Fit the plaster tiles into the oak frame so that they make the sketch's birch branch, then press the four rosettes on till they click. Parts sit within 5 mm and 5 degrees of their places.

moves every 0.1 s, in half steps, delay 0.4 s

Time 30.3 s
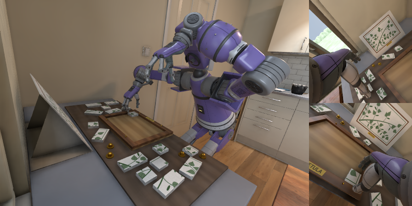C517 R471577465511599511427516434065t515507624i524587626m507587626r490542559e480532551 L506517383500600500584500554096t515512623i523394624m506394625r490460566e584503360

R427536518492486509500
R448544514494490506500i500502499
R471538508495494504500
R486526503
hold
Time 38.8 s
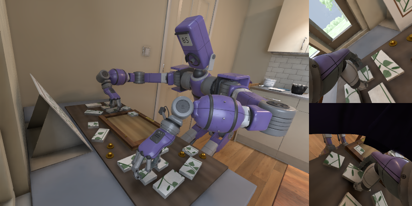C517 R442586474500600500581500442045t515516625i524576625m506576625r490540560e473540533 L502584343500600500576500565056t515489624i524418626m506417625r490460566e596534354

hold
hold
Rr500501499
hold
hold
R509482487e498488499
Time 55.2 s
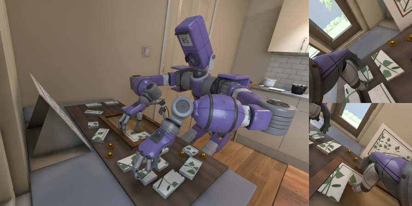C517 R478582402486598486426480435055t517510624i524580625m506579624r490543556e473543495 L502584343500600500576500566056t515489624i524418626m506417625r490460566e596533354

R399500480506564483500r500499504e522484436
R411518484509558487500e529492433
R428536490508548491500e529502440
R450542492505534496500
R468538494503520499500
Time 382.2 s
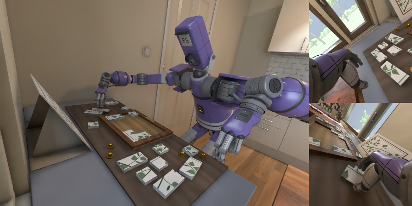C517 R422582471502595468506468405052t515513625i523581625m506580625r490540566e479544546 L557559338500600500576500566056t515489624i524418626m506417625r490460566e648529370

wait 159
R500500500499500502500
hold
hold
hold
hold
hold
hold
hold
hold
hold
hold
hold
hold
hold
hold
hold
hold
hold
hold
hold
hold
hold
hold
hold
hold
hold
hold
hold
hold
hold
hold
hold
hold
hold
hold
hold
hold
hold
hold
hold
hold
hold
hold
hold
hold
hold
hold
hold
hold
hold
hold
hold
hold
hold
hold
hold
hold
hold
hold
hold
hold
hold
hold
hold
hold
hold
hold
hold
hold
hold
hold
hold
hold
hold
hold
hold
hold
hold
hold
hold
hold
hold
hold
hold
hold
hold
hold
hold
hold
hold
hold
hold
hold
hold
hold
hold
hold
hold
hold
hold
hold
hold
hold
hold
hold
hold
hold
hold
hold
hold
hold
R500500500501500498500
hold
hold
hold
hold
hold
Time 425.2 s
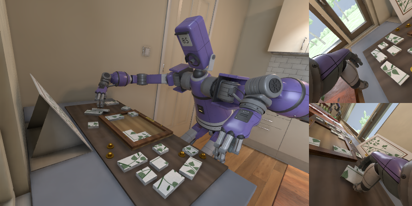C517 R422582471502595468506467406052t515513625i523581625m506580625r490540566e479545546 L557559338500600500576500565056t515489624i524418626m506417625r490460566e648529370

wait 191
R500500500502500501500
hold
hold
hold
hold
hold
hold
hold
hold
hold
hold
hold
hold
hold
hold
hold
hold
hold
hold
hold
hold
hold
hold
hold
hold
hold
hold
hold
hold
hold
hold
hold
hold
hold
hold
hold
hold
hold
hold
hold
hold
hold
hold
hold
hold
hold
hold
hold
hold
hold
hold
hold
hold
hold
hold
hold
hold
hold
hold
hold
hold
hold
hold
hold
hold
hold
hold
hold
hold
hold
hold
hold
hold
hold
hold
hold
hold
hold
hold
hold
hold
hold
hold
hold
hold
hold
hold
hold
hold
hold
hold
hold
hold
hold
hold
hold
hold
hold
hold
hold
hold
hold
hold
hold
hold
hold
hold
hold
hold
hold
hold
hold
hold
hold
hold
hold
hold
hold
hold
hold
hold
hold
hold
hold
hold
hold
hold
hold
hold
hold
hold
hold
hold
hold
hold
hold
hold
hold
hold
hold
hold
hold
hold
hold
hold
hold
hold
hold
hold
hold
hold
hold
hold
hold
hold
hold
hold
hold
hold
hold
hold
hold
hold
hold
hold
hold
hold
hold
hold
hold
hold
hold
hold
R500500500499500497500
hold
R500500500500500500500
hold
hold
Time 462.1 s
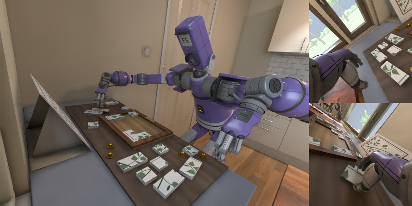C517 R422582471501595468506468405052t515513625i523581625m506580625r490540566e479544546 L557559338500600500576500565056t515489624i524418626m506417625r490460566e648529370

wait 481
R500500500499500502500
hold
hold
hold
hold
hold
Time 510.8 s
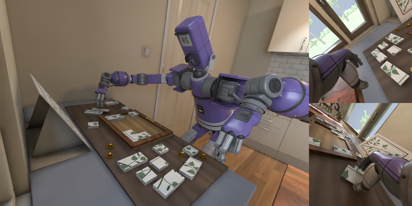C517 R422582471501595468506468405052t515513625i523581625m506580625r490540566e479544546 L557559338500600500576500566056t515489624i524418626m506417625r490460566e648529370

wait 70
R500500500503500499500
hold
R500500500500500500500
R500500500
hold
hold
hold
hold
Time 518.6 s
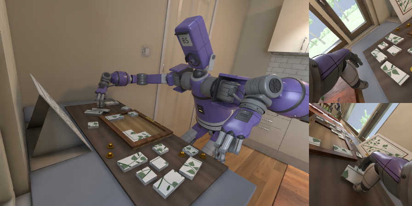C517 R422583471501595469506469405052t515513625i523581625m506580625r490540566e479544546 L557559338500600500576500565056t515489624i524418626m506417625r490460566e648529370

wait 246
R500500500498500499500
hold
hold
hold
hold
hold
hold
hold
hold
hold
hold
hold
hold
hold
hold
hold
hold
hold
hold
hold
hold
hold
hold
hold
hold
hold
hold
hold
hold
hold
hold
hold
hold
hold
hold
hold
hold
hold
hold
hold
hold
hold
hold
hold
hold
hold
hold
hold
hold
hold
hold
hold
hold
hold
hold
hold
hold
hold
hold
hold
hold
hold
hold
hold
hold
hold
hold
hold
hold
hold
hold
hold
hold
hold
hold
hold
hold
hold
R500500500502500501500
hold
hold
hold
hold
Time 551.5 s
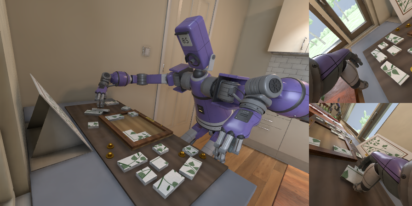C517 R422582471502595468506468406052t515513625i523581625m506580625r490540566e479545546 L557559338500600500576500565056t515489624i524418626m506417625r490460566e648529370

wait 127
R500500500498500499500
hold
hold
hold
hold
hold
hold
hold
hold
hold
hold
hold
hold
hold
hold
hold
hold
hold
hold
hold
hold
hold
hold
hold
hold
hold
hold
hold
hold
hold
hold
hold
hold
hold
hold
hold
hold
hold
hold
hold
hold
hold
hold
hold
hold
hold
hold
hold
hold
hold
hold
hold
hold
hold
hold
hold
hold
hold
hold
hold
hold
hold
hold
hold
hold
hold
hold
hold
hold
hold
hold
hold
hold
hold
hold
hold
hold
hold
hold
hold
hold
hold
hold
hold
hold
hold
R500500500502500501500
hold
hold
hold
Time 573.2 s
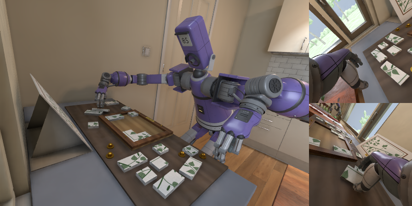C517 R422582471502595468506468406052t515513625i523581625m506580625r490540566e479545546 L557559338500600500576500565056t515489624i524418626m506417625r490460566e648529370

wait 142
R500500500499500497500
Re498492499
R500500500500500500500
hold
hold
hold
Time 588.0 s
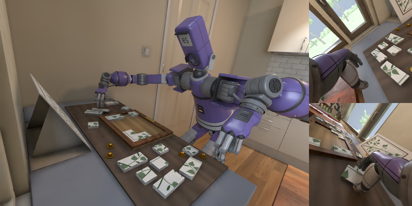C517 R422582471502595468506468405052t515513625i523581625m506580625r490540566e479544546 L557559338500600500576500565056t515489624i524418626m506417625r490460566e648529370

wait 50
R499500497
hold
R500500500
hold
hold
hold
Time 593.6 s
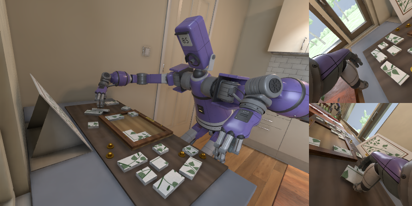C517 R422582471502595468506468405052t515513625i523581625m506580625r490540566e479543546 L557559338500600500576500565056t515489624i524418626m506417625r490460566e648528370

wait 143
R500500500499500502500
hold
hold
hold
hold
hold
hold
hold
hold
hold
hold
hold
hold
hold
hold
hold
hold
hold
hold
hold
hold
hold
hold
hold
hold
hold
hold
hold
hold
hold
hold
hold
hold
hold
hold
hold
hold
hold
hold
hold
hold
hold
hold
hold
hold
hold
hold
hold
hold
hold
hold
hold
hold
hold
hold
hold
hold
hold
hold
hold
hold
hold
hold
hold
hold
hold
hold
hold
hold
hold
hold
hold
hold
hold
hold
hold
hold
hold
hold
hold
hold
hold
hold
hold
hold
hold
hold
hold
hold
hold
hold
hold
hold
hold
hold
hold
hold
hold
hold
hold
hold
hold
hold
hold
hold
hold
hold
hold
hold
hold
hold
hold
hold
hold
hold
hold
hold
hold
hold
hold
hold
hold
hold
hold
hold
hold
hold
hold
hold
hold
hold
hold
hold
R500500500501500498500
hold
hold
hold
hold
hold
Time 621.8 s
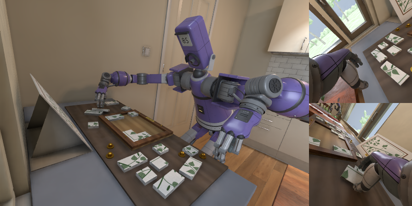C517 R422582471502595468506468405052t515513625i523581625m506580625r490540566e479543546 L557559338500600500576500565056t515489624i524418626m506417625r490460566e648528370

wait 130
R500500500499500502500
hold
hold
hold
hold
hold
hold
hold
hold
hold
hold
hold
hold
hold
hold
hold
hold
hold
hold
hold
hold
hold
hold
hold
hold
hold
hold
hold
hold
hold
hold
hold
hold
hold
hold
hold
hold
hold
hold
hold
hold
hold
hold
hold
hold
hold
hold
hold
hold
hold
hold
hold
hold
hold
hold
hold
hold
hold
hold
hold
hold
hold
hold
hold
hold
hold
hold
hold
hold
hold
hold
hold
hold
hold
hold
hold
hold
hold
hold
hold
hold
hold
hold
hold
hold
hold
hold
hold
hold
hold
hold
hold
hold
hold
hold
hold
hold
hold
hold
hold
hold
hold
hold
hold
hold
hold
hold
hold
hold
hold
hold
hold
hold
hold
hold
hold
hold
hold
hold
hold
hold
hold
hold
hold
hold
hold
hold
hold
R500500500503502499500
hold
R500500500500500500500
R500500500
hold
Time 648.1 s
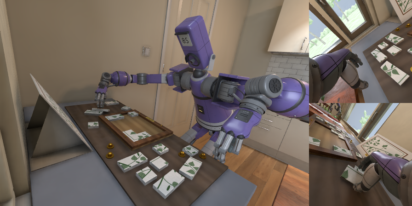C517 R422583471501595468506468405052t515513625i523581625m506580625r490540566e479544547 L557559338500600500576500565056t515489624i524418626m506417625r490460566e648528370

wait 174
R500500500500498500500
hold
hold
hold
hold
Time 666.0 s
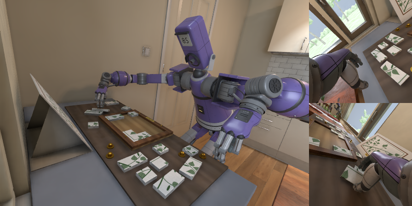C517 R422582471501595469506469405052t515513625i523581625m506580625r490540566e479543547 L557559338500600500576500565056t515489624i524418626m506417625r490460566e648528370

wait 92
R500500500498502499500
hold
R500500500500500500500
hold
hold
hold
hold
hold
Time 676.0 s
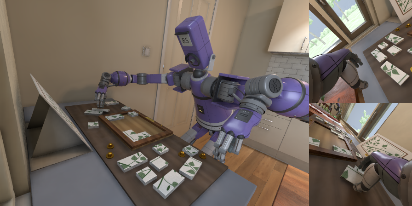C517 R422582471501595468506468405052t515513625i523581625m506580625r490540566e479544546 L557559338500600500576500565056t515489624i524418626m506417625r490460566e648528370

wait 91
R499500502
hold
hold
hold
hold
hold
hold
hold
hold
hold
hold
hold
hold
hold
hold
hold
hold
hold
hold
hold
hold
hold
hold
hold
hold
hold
R502500501
hold
R500500500
hold
hold
hold
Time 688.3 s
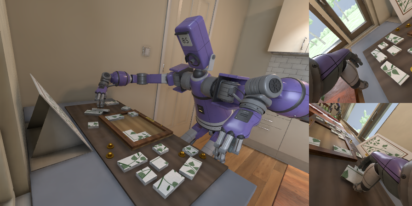C517 R422582471501595468506468405052t515513625i523581625m506580625r490540566e479543546 L557559338500600500576500565056t515489624i524418626m506417625r490460566e648528370

hold
hold
hold
hold
hold
hold
hold
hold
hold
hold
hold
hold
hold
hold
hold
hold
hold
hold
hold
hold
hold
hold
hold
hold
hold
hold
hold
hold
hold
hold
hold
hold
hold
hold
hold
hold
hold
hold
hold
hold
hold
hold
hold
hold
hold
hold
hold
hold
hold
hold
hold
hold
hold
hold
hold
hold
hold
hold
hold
R501500498
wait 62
R499500502
hold
hold
hold
hold
hold
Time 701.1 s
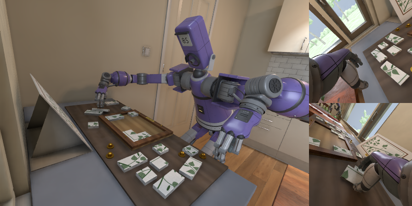C517 R422582471501595468506468405052t515513625i523581625m506580625r490540566e479544546 L557559338500600500576500565056t515489624i524418626m506417625r490460566e648528370

hold
hold
hold
hold
hold
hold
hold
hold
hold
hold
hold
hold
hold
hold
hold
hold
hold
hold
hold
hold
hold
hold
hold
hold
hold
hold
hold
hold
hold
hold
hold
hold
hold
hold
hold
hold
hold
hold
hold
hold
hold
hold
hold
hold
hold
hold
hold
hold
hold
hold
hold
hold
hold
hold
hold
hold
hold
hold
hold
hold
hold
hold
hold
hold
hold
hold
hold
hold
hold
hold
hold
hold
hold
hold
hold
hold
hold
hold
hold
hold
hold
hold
R501500498
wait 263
R497500501502498501500
hold
R500500500500500500500
hold
hold
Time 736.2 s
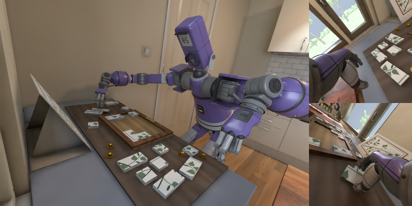C517 R422582471501595468506468405052t515513625i523581625m506580625r490540566e479544546 L557559338500600500576500565056t515489624i524418626m506417625r490460566e648528370

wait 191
R499508497498502499500
R500516496
R502518494
R502514494
R500510496
